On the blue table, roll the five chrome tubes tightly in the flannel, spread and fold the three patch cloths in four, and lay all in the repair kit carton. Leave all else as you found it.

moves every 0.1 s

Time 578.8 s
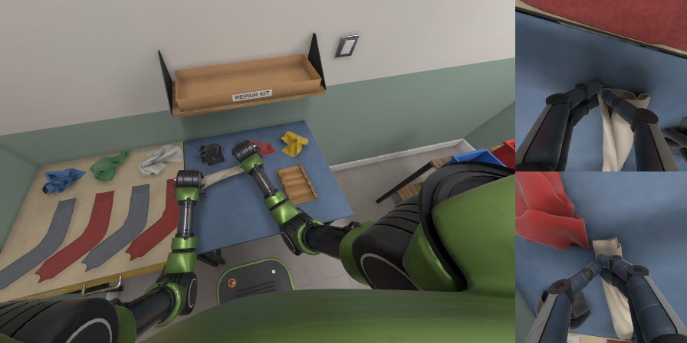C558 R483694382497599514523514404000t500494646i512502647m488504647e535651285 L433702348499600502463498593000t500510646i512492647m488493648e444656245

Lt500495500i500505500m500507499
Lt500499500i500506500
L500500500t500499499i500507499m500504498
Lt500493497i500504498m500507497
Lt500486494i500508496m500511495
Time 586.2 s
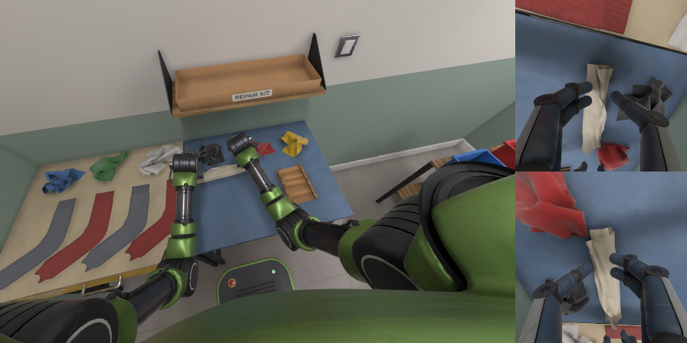C558 R480684380498600509523509403025t500479645i512520646m488520646e532649287 L432685364496599515468484593025t500522645i512480647m488480647e444654253

L492512488516495503500
L492516491513496502500
L493519495510497502500
L494517503506497501500
L495513511
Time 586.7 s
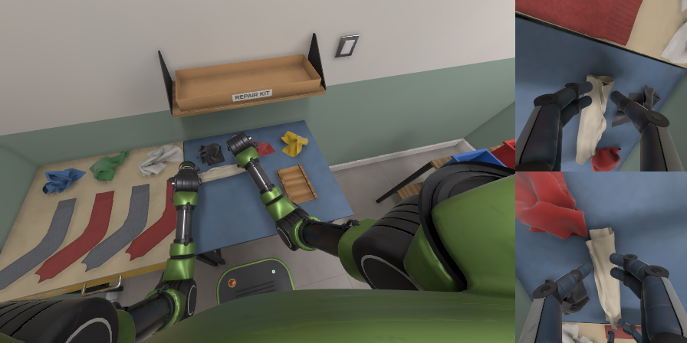C558 R480684380498600509523509403025t500479645i512520646m488520646e532649288 L428692361492593535462465586025t500522645i512480647m488480647e445656241

L495508518502499500500
L495505521
L495503521
L495502519
L496501515
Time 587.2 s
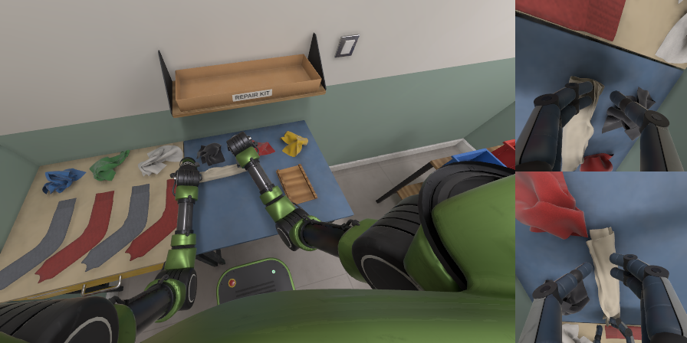C558 R480684380498600509523509403025t500479645i512520646m488520646e532649287 L426695369491593536461464585025t500522645i512480647m488480647e444655248

L497500511
L499500506
hold
hold
hold
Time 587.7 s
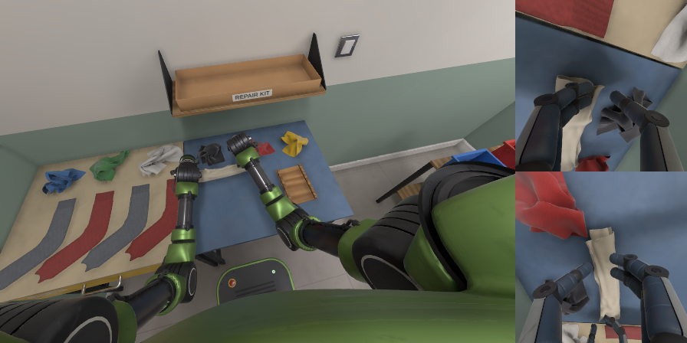C558 R480684380498600509523509403025t500479645i512520646m488520646e532649287 L425696373491593536461463585025t500522645i512480647m488480647e444655251

R496499501t500498500i500502500m500502500 L500496502499500500500t500502500i500498500m500498500
R490499503 L500493504497501500500
R482500507 L500488509495502499500
R476501510 L501486512493502499500
R471501513 L502485515492502499500
